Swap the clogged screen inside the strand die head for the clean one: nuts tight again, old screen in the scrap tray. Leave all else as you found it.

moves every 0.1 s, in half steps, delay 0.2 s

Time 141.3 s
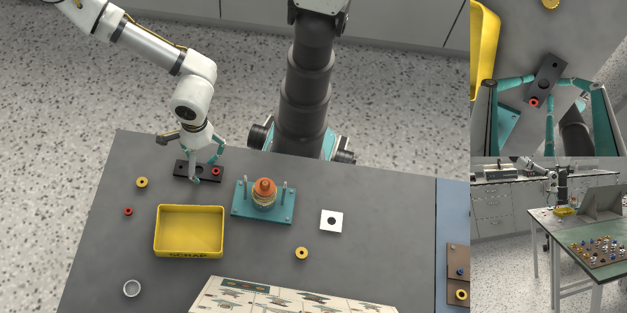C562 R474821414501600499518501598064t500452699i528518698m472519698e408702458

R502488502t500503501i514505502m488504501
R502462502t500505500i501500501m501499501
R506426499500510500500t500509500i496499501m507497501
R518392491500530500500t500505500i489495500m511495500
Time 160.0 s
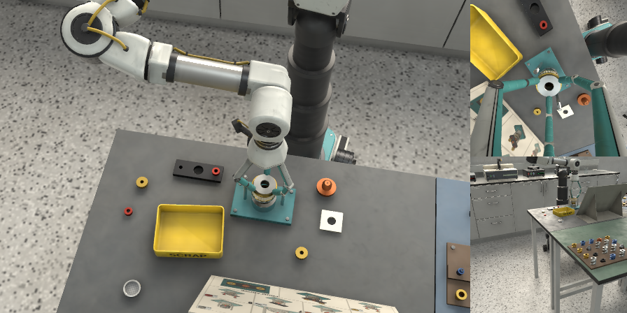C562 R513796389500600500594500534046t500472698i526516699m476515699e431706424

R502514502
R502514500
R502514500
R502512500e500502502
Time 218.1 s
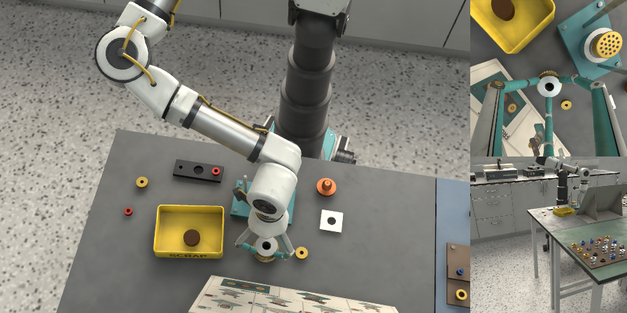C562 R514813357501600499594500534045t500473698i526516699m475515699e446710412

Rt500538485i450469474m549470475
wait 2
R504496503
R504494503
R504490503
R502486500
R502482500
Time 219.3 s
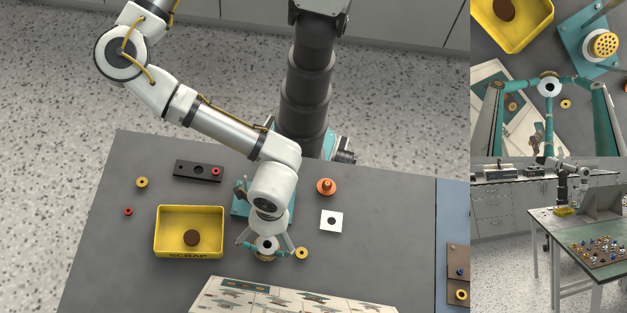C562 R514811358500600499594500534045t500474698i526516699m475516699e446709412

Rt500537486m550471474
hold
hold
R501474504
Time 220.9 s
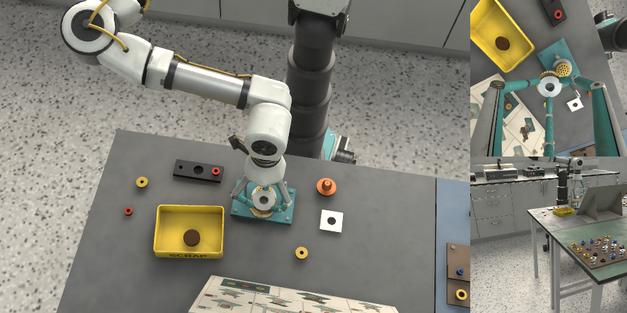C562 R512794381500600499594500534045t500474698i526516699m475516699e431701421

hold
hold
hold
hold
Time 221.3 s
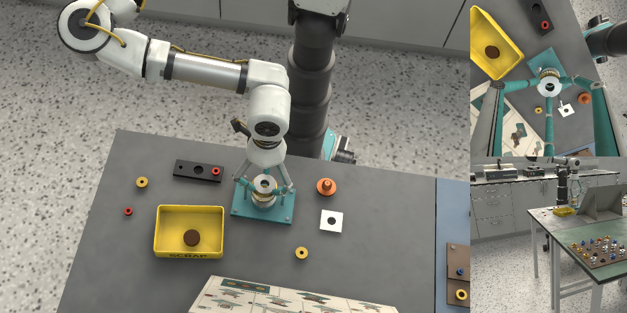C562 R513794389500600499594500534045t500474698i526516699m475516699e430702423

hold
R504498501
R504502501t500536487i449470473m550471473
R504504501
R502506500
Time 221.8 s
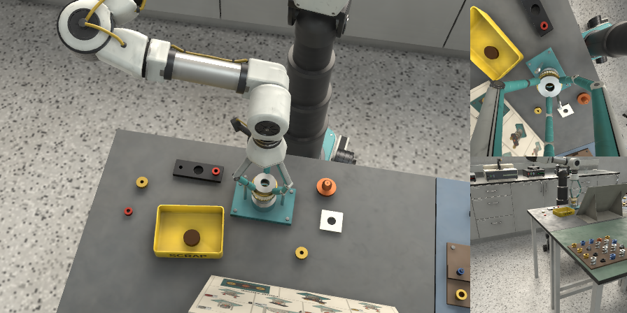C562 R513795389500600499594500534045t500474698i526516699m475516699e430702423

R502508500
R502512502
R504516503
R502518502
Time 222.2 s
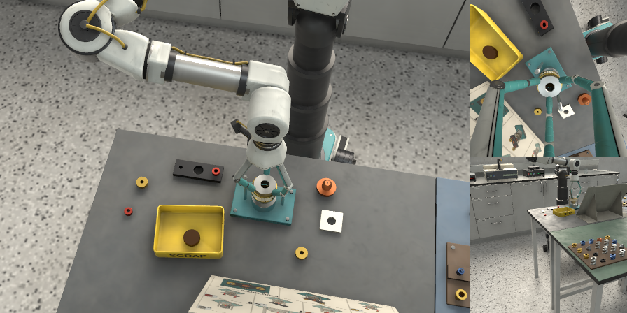C562 R513797388501600499594500534045t500474698i526516699m475516699e431704423

R502518500
R502514500
R502512500
R502508502
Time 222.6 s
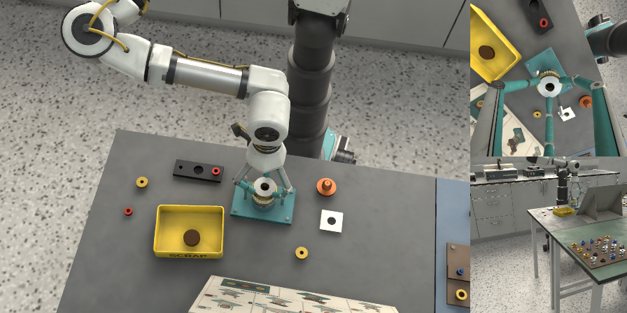C562 R513800388500600500594500534045t500474698i526516699m476516699e431706423

R504504503
hold
hold
R502502500t500527492i460477483m539478483
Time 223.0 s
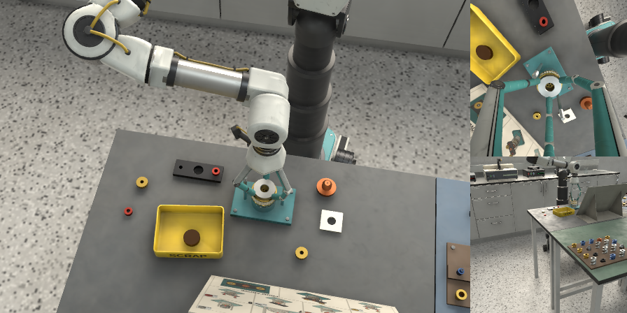C562 R513802389501600499594500534045t500474698i526516699m476516699e431706423

Rt500509498i485492496m514492496
Rt500499500i500501500m499500500
Ri501501500m499501500
Rt500499499i501501500m499501500
R504498503t500499500i501501500m499501500
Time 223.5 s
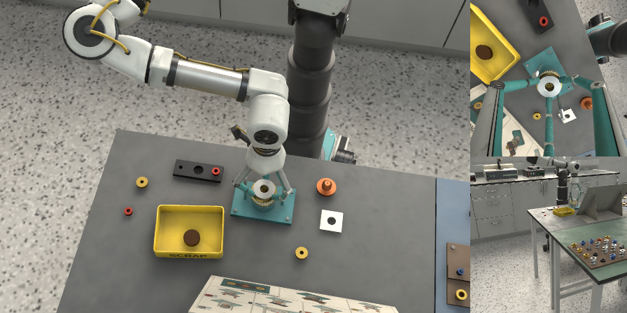C562 R513802388501600500594500534050t500471699i528517699m473517699e431707423

R504498503t500494500i505503500m495503500
Rt500491501i507503500m494503500
Rt500493501i504502500
Ri501500500m497500500
R502496500
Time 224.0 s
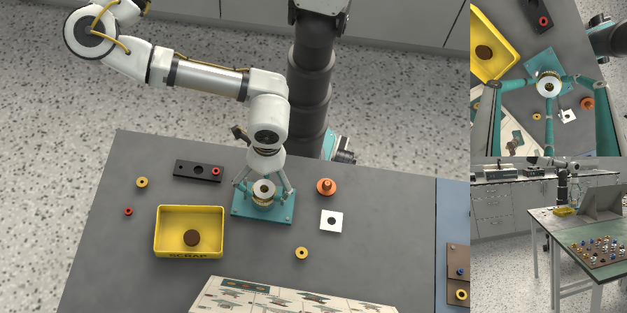C562 R513802389500600499594500534062t500463699i533520699m469519699e431707423

R502482500
R502462500
R502436500
R503418505
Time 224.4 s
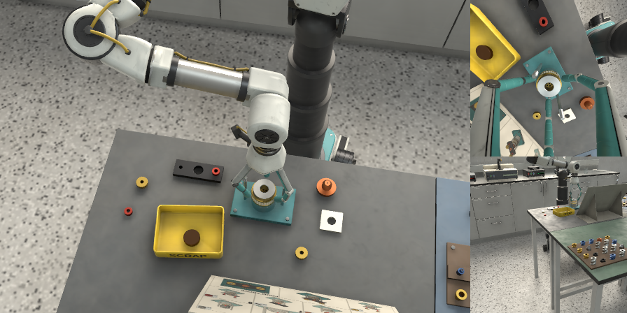C562 R513800388501600499594500534064t500462699i533520699m467519699e431706423

R516412513t500505499i494496499m506497499
R534420526t500501500i499499500m501500500
R566444542t500506499i493496499m507496499
R594472553t500498501i502501501m498501501e555502451
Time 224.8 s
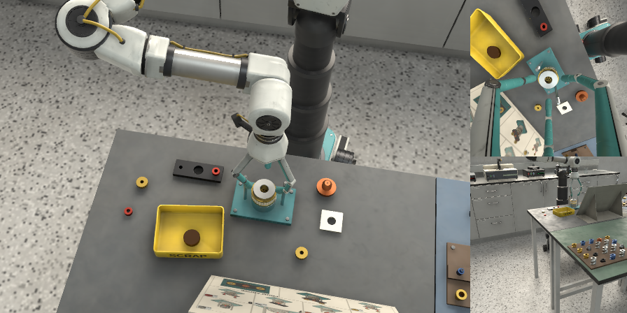C562 R515788390501600499594500534057t500465699i530517699m470517698e430700422

R617506553
R626532546i504502501
R626556532t500499500
R623572517
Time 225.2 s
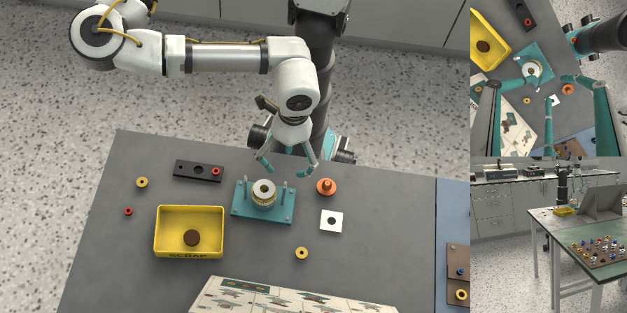C562 R530786397500600499594500534060t500463700i531518700m469518699e441702413

R611588505
R594598498
R567594498
R541582497
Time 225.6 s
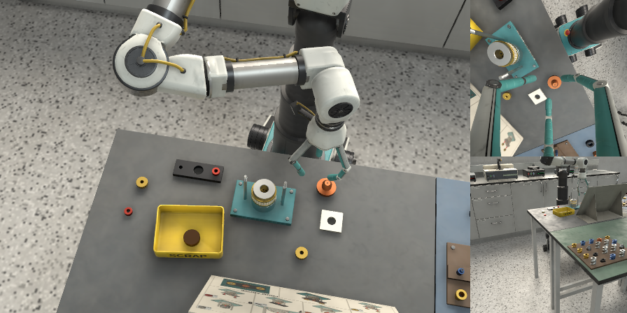C562 R548799399500600500594500534061t500463700i532518700m468518699e458713407

R520554499
R508530499
hold
hold
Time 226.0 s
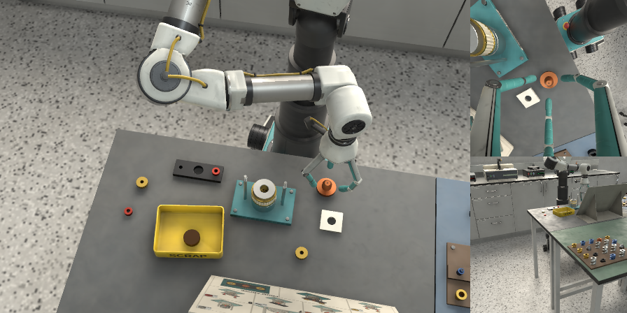C562 R553810398500600500594500534061t500463700i532518700m468518699e464719408

hold
hold
R502504502
R502512502
R502522502
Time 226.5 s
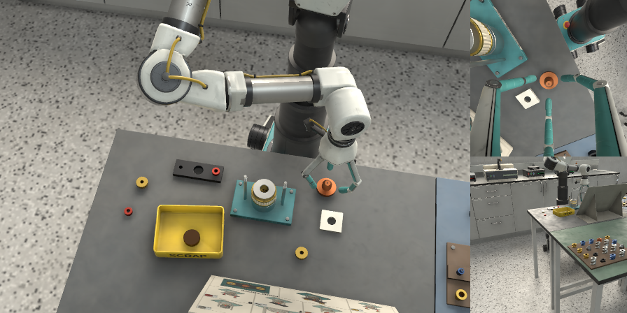C562 R553810398500600499594500534061t500463700i532518700m468518699e464720408

R502532500
R504538501
R504538501
R502532502
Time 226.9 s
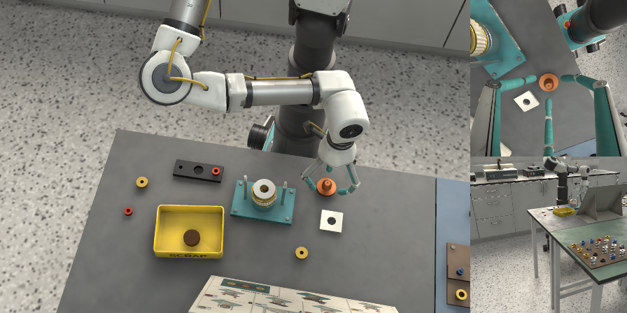C562 R553815398500600500594500534061t500463700i532518700m468518699e464722409

R502522502
hold
R502506500
hold
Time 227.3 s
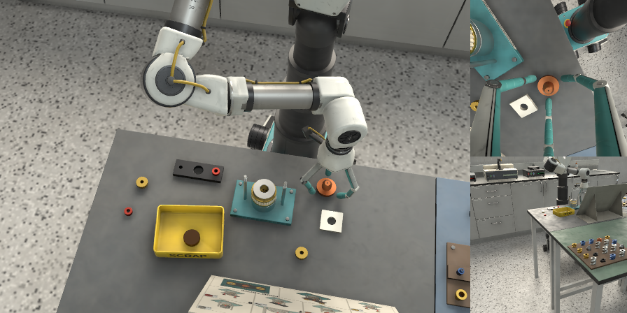C562 R553819399500600500594500534061t500463700i532518700m468518699e465724410

R502500500t500503500i497499500m502499500
Rt500505500i496498500m504498500
Rt500505500i496497500
Rt500505500i496497500m504498500
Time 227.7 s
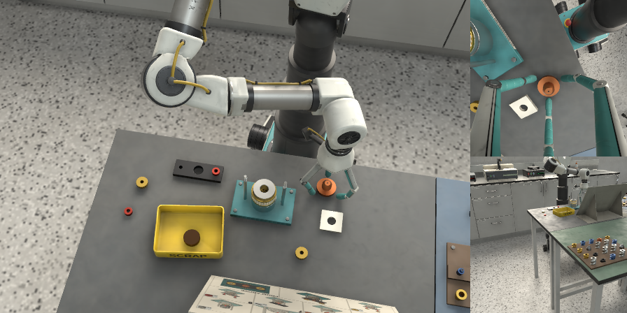C562 R553820399500600499594500534057t500465700i530518700m470517699e465724410

Rt500505500i496497500m504497500
Rt500505500i495498500m504497500
Rt500505500i495498500m504497500
Rt500500499i499500500m504498500
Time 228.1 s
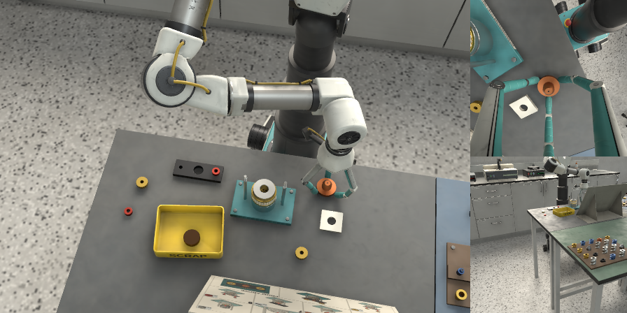C562 R553819399500600499594500534046t500471700i526515700m475514699e465724410

Rt500505498i494496498m506497498
Rt500514496i483490495m516491495
Rt500522494i473484490m525486491
Rt500524493i471483489m528484490
hold
Rt500521494
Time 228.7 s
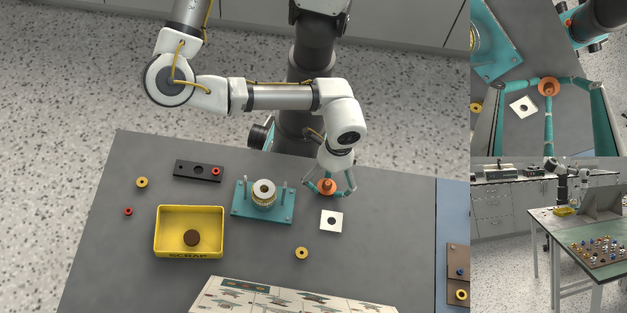C562 R553820398500600499594500534041t500474699i524515699m477513699e465724410

Ri471482489
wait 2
R502488502
R502472502
R494438501
R484406499
R464380500i472481489m528485490e449430487
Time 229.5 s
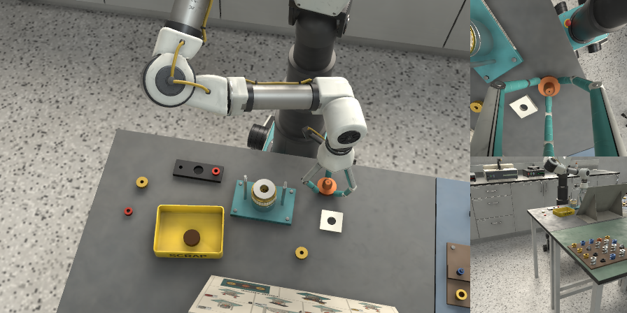C562 R553818399500600499594500534041t500474699i524515699m477513699e464723409

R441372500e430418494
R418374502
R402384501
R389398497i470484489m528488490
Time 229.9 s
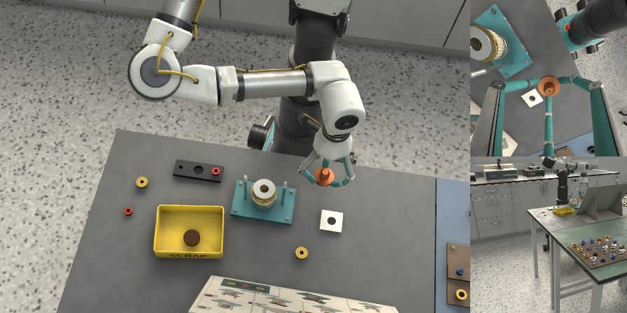C562 R547800398501600499594500534041t500474698i525514700m477512699e454712408

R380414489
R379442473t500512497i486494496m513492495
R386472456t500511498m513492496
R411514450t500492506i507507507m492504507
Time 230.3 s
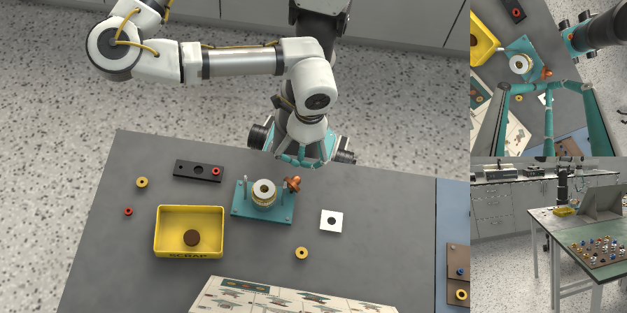C562 R529785397501600499594500534000t500492694i504500692m496503693e437700416

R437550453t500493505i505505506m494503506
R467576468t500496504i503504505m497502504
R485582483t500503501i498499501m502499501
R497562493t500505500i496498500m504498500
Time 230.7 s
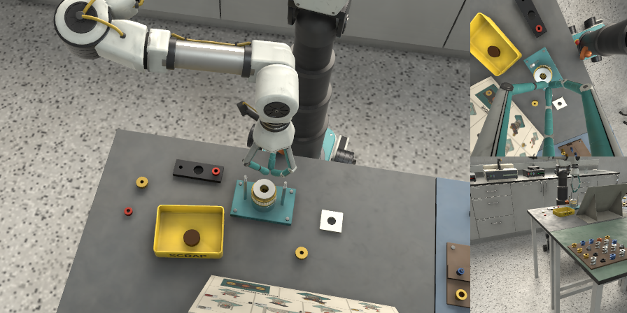C562 R515787390501600500594499534010t500487699i509505699m491505699e430700422

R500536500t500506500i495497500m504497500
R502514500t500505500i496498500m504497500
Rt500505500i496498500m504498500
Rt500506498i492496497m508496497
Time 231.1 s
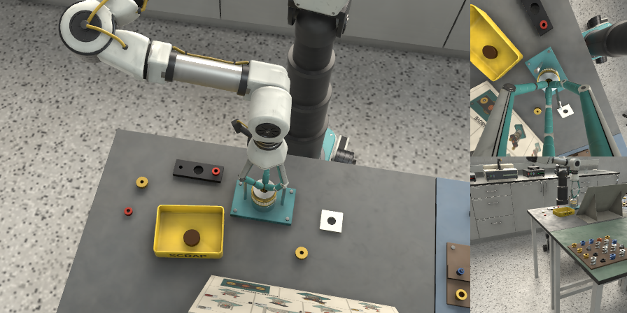C562 R513796389500600500594500534001t500492700i506503700m494503700e431704423

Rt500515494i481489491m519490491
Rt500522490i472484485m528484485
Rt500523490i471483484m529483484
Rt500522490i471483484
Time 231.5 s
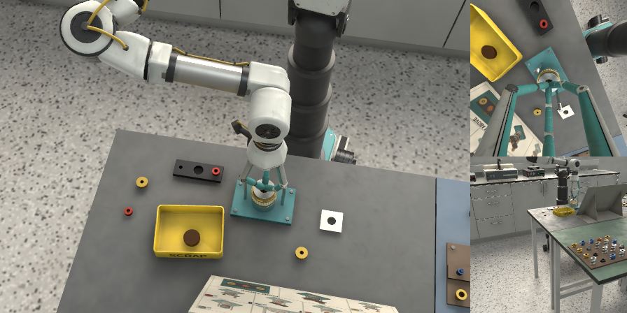C562 R513797389500600500594500534000t500495699i504503700m496503700e431704423

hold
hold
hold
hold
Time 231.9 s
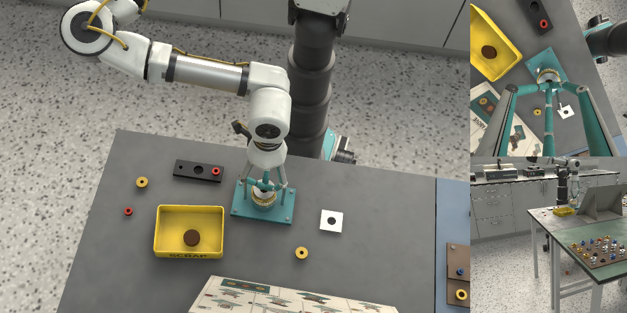C562 R513797389500600499594500534000t500496699i504503700m496503700e431704423

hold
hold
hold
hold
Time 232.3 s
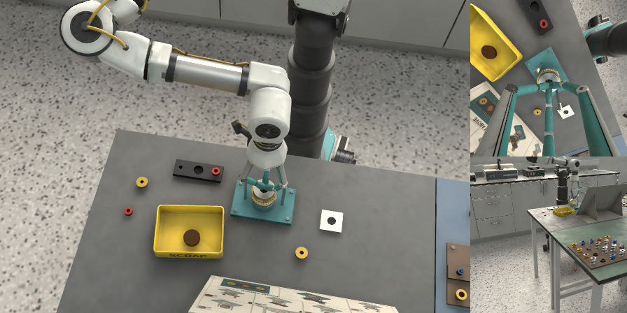C562 R513797389500600499594500534000t500496699i504503700m496503700e431704423

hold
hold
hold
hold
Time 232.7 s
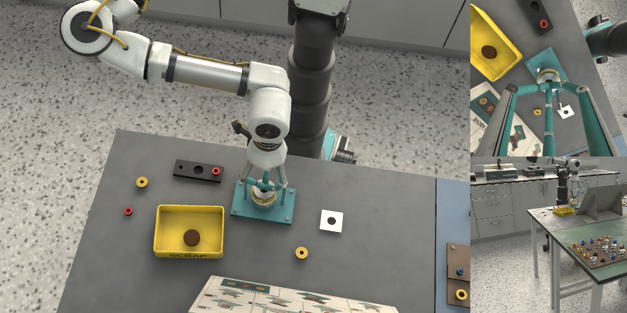C562 R513797389500600499594500534000t500496699i504503700m496503700e431704423

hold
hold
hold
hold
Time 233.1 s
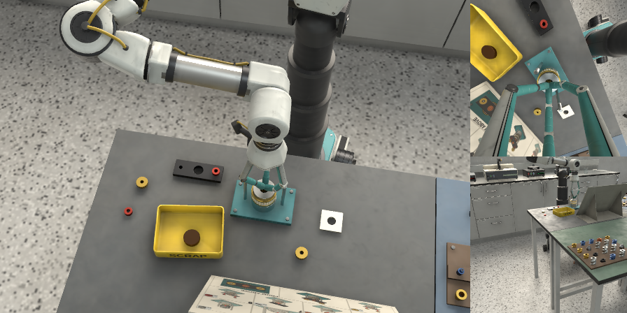C562 R513797389500600499594500534000t500496699i504503700m496503700e431704423

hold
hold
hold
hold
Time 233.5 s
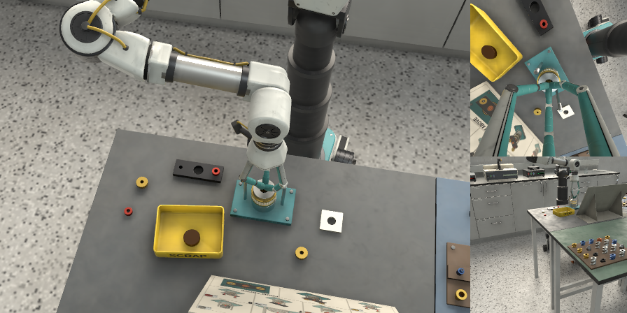C562 R513797389500600499594500534000t500496699i504503700m496503700e431704423

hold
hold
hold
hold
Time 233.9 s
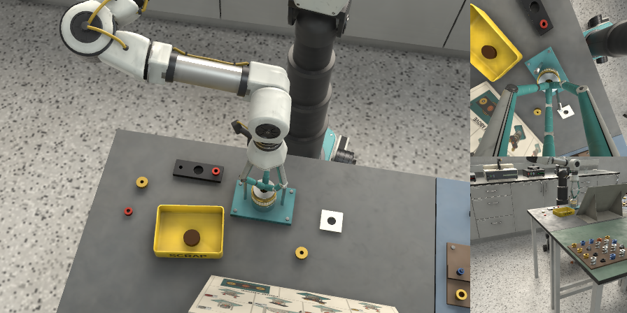C562 R513797389500600499594500534000t500496699i504503700m496503700e431704423

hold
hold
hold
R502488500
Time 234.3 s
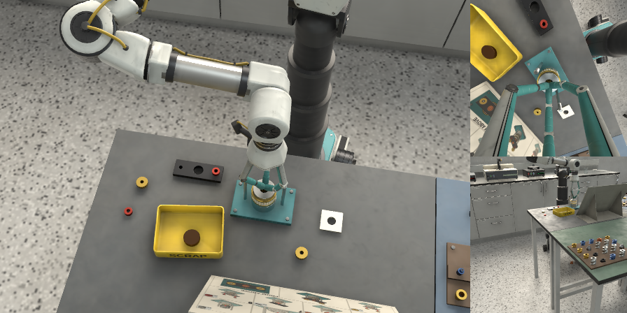C562 R513797389500600499594500534000t500496699i504503700m496503700e431704423

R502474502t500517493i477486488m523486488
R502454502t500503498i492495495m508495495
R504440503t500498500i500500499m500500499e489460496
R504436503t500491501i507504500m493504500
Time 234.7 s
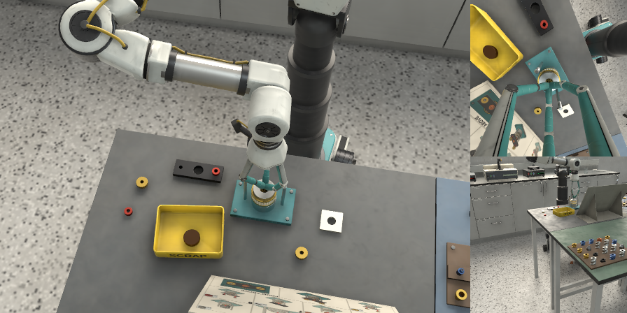C562 R513794388501600499594500534000t500496699i504503700m496503700e430703423

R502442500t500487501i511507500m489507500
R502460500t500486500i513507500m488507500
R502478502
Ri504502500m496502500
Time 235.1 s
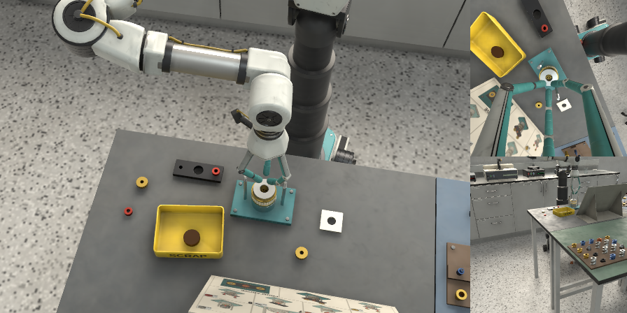C562 R513785389501600499594500534022t500482700i514509699m486509699e429697422

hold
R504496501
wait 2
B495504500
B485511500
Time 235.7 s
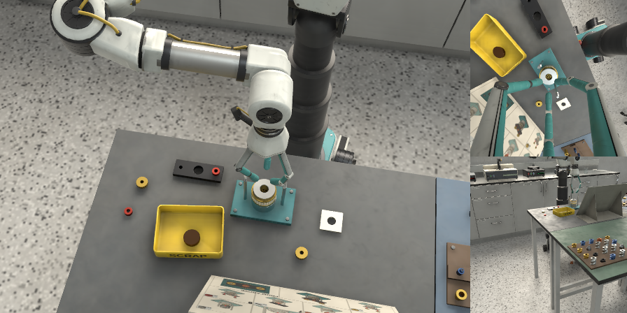C562 R513784389500600499594500534030t500479699i518511699m482511699e429696422

B474520500
R511496504 B466527500
B458533501
B452537501
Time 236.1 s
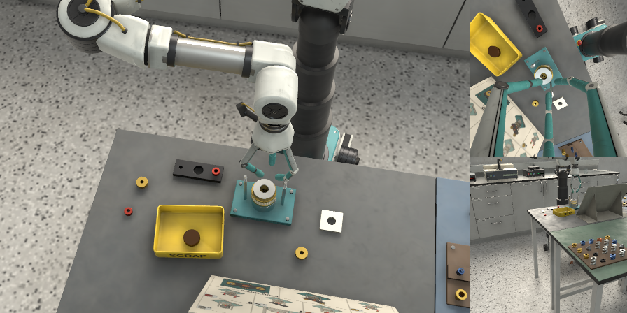C562 R520784394501600499594499534030t500478699i518511699m482511699e440696427

B449539501
B449539500
B451537500
B455534500
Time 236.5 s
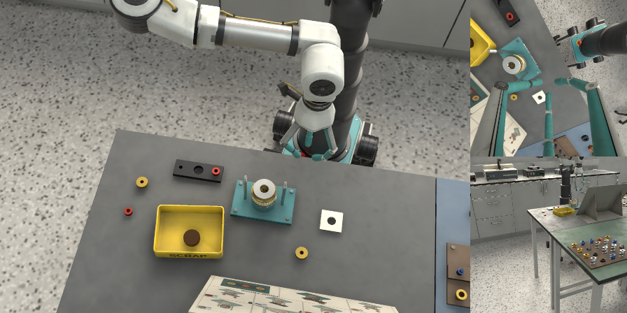C562 R544784408500600499594500534030t500478699i518511699m482511699e463696441

B461529500
B469523500
B478516501
B489508501
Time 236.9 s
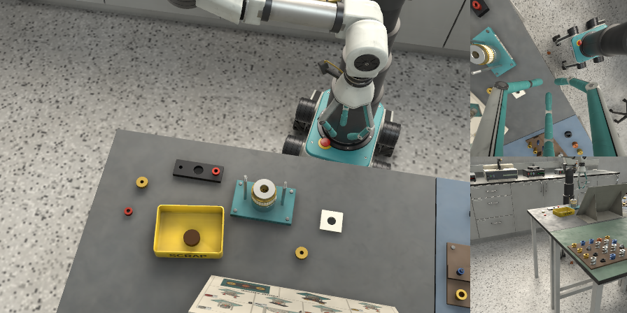C562 R563784420500600499594500534030t500478699i518511699m482511699e479696454

hold
hold
hold
hold
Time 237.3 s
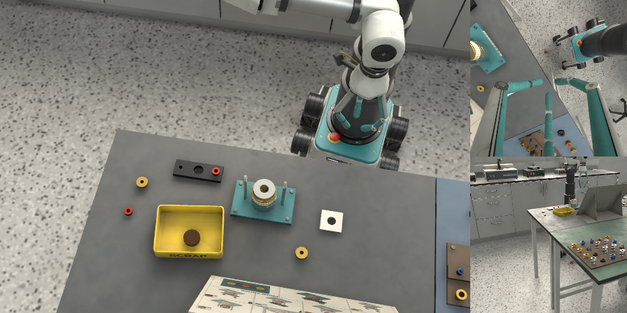C562 R567784423500600499594500534030t500478699i518511699m482511699e482696456

hold
hold
hold
hold
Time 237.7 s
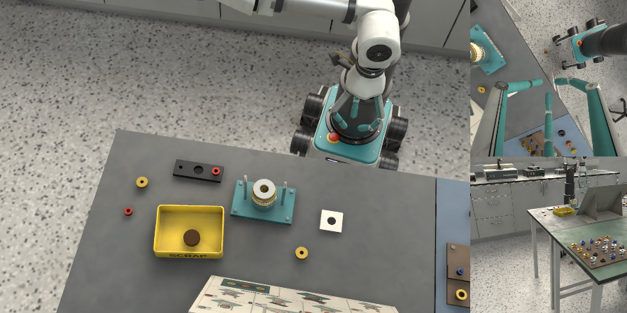C562 R566784423501600499594500534030t500478699i518511699m482511699e482696456

hold
hold
R517512519t500495500i504502500m496502500
R532528540t500490500i509505500m491505500
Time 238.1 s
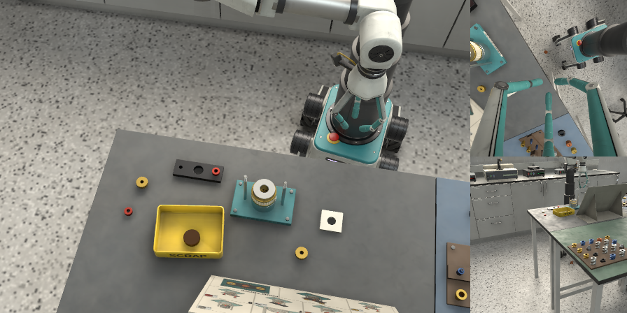C562 R566784423500600499594500534030t500478699i518511699m482511699e482696456

R548554565t500485500i513508500m487508500
R555578579
R555602583
R546618583m498501500
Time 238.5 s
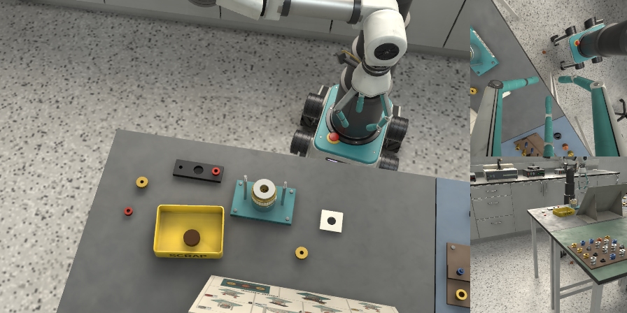C562 R572791431500600499594500534058t500464699i530518700m470518700e485703455

R531628577
R516634570
R499638565
R483640562e497570554
